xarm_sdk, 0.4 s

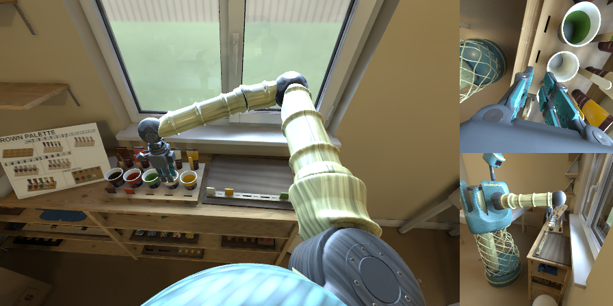R 665 -132 172, 0 0 -100, 77 -64 0, 22. Base. Head -37 42. Camera 117 -51 741, 60 -44 -67, -60 -80 0
arm.set_servo_cartesian([664.7, -132.3, 172.5, -180.0, 0.1, 50.0])
arm.set_gripper_position(167)
base.move(0.0, 0.0, 0.0)
head.move(-36.6, 42.0)

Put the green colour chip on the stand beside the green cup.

arm.set_servo_cartesian([598.5, -214.4, 167.0, -180.0, 0.6, 49.5])
base.move(-0.1, 0.1, 0.0)
